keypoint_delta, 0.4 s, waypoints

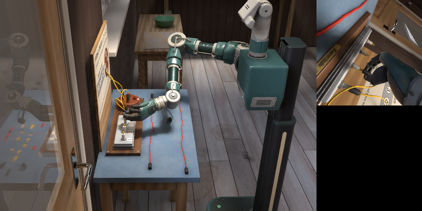R -148 889 1493, -95 16 25, -25 0 -97, 10, tips 15 31 125, 23 56 125, 7 56 125, -10 42 56, -22 42 51. Base. Camera 1001, 0 49 87, 100 0 0

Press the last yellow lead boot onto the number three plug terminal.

R500507500497499491502499509t501517495i499493497m499492496r500500500l500500500 B500500500
